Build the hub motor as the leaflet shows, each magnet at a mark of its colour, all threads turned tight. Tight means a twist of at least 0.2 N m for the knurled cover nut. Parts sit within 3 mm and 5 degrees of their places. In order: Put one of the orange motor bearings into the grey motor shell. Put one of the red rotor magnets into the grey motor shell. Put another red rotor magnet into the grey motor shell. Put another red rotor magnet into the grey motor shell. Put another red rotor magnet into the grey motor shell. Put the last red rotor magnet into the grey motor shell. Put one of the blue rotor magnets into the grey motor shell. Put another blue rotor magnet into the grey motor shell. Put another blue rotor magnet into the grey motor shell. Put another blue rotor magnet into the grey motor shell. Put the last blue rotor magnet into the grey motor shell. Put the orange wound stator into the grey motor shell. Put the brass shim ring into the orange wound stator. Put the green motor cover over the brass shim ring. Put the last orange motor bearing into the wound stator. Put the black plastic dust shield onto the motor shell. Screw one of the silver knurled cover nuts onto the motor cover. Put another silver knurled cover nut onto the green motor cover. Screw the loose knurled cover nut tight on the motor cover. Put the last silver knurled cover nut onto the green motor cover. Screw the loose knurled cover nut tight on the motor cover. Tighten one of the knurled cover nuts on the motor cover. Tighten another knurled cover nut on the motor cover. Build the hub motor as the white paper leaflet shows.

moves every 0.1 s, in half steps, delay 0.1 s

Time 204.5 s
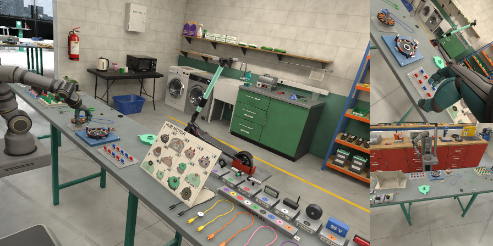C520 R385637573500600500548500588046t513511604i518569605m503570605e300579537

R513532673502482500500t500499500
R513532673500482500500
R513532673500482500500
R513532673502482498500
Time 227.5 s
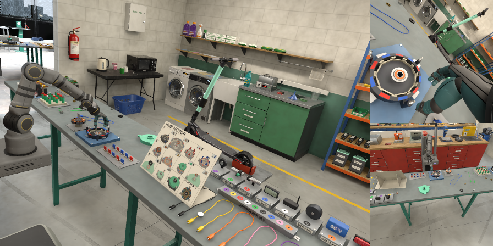C520 R391668629500600500563500578044t513511605i520568606m505567605e322579569

R575514370500512500500t500510500i500488500m500488500
R568528383500510500500t500510500i500489500m500494500
R550546414t500503500i500494500m500494500
R531554448t500504500i500496500e535514522
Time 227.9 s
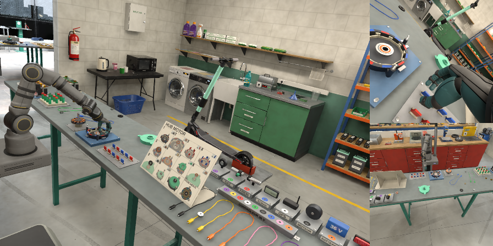C520 R402670610500600500568500574019t513523605i520555606m505555606e326580566

R515546475500502500500t500503499i500496499m500497499
Rt501513496i499493498m500493497
Rt500502499i500499499m500499499
Rt500499501i500502501m500501501
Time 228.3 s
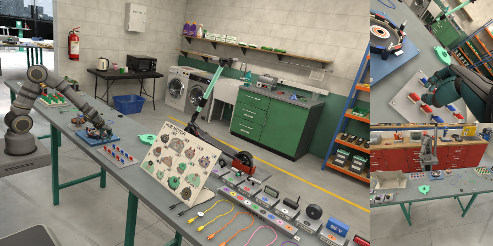C520 R405676605500600500568500573006t513530603i520549604m505549604e330581569

hold
hold
Rt500499500m500501500
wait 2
R500498502
hold
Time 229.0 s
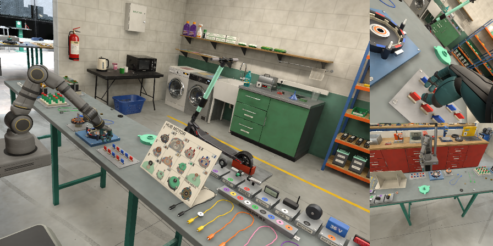C520 R405677605500600500568500573013t513527604i520552606m505552605e330581569

hold
hold
hold
R502518500
R504534500
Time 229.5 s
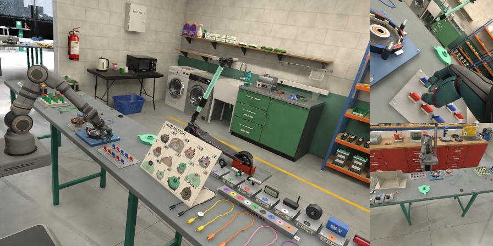C520 R405677606500600500568499573013t513527604i520552606m505552605e330581569

R504548498
R504550500
R502548498
R502544500
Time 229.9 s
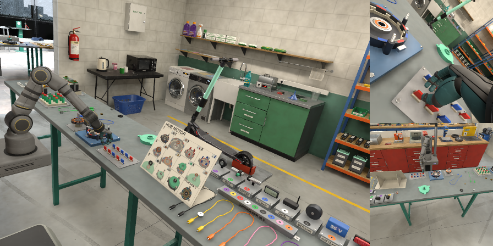C520 R405684606500600500569500573013t513527604i520552606m505552605e334584572

R500530500
hold
R500506500
hold
